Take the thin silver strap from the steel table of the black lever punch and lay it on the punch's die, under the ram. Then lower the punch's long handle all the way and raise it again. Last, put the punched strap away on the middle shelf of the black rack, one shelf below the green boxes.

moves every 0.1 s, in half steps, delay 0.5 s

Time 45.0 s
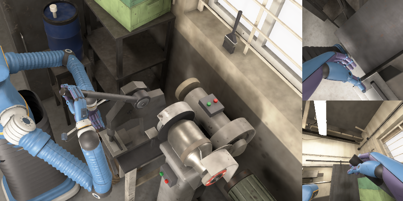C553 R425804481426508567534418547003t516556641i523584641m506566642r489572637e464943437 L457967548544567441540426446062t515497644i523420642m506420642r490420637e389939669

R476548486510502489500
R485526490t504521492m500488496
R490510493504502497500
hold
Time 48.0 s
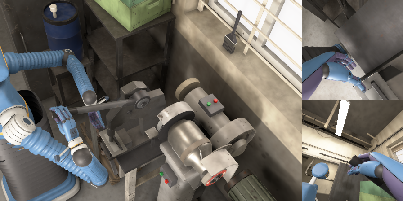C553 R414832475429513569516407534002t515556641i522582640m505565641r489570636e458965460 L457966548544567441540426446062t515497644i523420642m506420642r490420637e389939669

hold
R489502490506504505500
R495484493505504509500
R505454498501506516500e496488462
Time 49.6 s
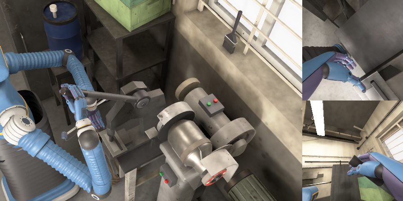C553 R430796484425504566541424551002t515553642i522580641m505562641r489569636e464933428 L457966547544567441540426446062t515497644i523420642m506420642r490420637e389939669

R573428524493508523500 L497498501
R576432526492510525500
R578436527492510525500
R583440527492510525500
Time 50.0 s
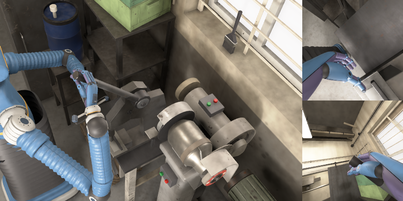C553 R443779491425499566552437558002t515553642i522579641m505562641r489569636e464915418 L457966547544567441540426446062t515497644i523420642m506420642r490420637e389939668

R586444528492510525500
R589448527490510524500
R589454527490510524500e512448517
R591458528490510524500
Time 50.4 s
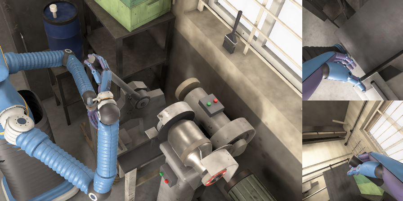C553 R458766500425493566561452563002t515553642i522579641m505562641r489569636e466898417 L457966548544567441540426446062t515497644i523420642m506420642r490420637e389939669

R592462526490512524500 L497496496
R595468528490512524500
R596472526490510524500
R596478526489510523500
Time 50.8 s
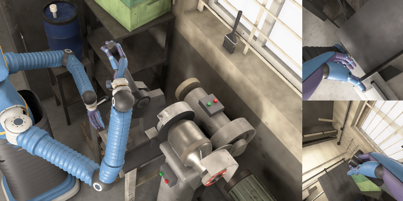C553 R475756511427487567567468567003t515553642i522579641m505562641r489569636e472886424 L457966548544567441540426446062t515497644i523420642m506420642r490420637e389939669

R596482526489510523500
R599488525489512523500
R599492525487512523500
R599498525487510523500
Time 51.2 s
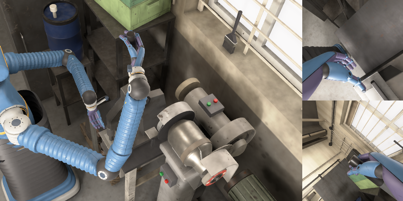C553 R494750522429482568570486569003t515553642i522579641m505562641r489569636e477876435 L457966548544567441540426446062t515497644i523420642m506420642r490420637e390940668

R598502523487510523500e506460538
R594506521488510521500e503460535
R586508515489510519500
R567508504491512514500
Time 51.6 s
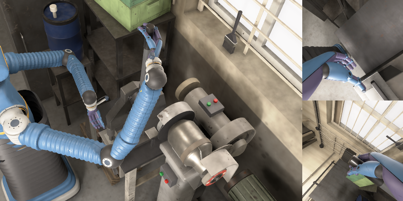C553 R513748533433477570571504570003t515553642i522579641m505562641r489569636e481867447 L457966548544567441540426446062t515497644i523420642m506420642r490420637e390940668

R547504494494512508500
R527498480
R518498476497510501500r500497500
hold
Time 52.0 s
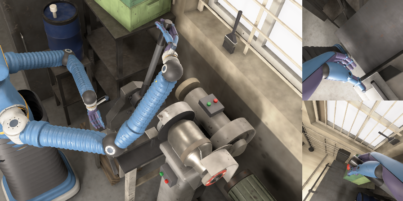C553 R531750544436474572569521569003t515552642i522579641m505562641r489569636e482860457 L457966548544567441540426446062t515497644i523420642m506420642r490420637e389939668

hold
hold
R521500475t502513497i500492499m500496499r500499500 L507500486
R526500475t500501500i500500501m500500501r500501500 L515504474
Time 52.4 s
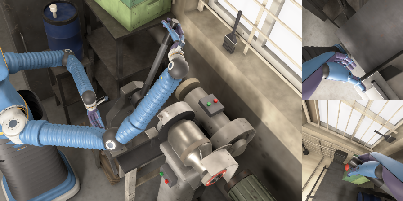C553 R535751546438472573569526568003t514550643i522577641m505560641r489568636e482858460 L456966547544567441540426446062t515497644i523420642m506420642r490420637e389939668

R528502474t501500500i500501500m500501500 L524506459500502500500
R525504476t501502499i500501500r500502500 L531508449
R519504483t501506499i500500499m500498498 L532508447500502500500
R517502488t501508499i500499500m500497498r500500499 L528508451
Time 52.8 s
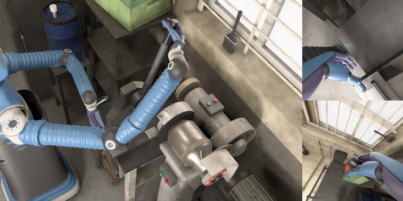C553 R535751546438472573569526568004t513549643i522576641m505559641r489567637e482858460 L457966547544567441540426446062t515497644i523420642m506420642r490420637e390939668

R519502489t501506500i500503500m500500498r500503499 L517510468
R519502489t502495500i501508500m501505498r501508499 L508516484
Rt502484500i501513500m502509497r501510500 L503520495
R512502493t503474498i501514500m502511497r501512500 L501518498
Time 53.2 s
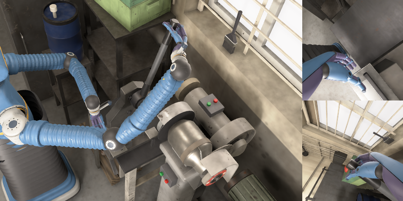C553 R539751544439472574570525567019t513538644i522580641m505566643r489571637e482857461 L464969537543567440540426446062t515497644i523420642m506420642r490420637e396940659

Rt502468497i501511501m502511497r500515500 L497510501500502500500t500499500
R495494496t501477497i500509500m501512498r500511500 L494504504t500495501
R498496490t499487498i500509500m500512499r500508500 L488502512t500493501
R510502480i500505500m499504501r500503500 L482502523t500491502
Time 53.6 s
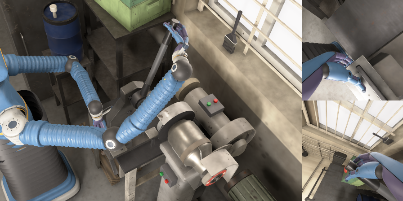C553 R541752544440473575570526566037t514530645i522588641m505575643r490579637e482856461 L466972532543567440540426446064t515499643i523420642m506420642r490420637e398941655

R522508468499500502500m499497502r499500500 L477502533t500490502
R527512462498500504500t500499500i500498500m499494502r500498500 L476502540t500489502
R526516455m500495501r500497500 L474502541t501488502
R519520451i500497500m500497500r500497500 L474502541t501487502
